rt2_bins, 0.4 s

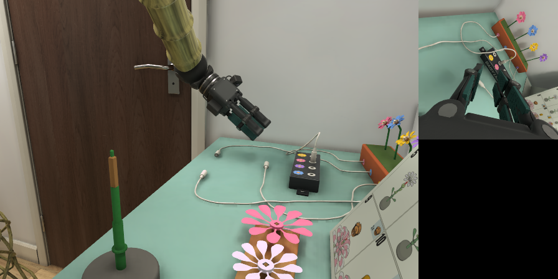R 816 220 94, 76 -20 -62, 19 -83 52, 33. Camera 756 -526 284, -8 95 -29, 100 9 2

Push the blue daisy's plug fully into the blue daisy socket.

0 97 147 123 110 208 181 181
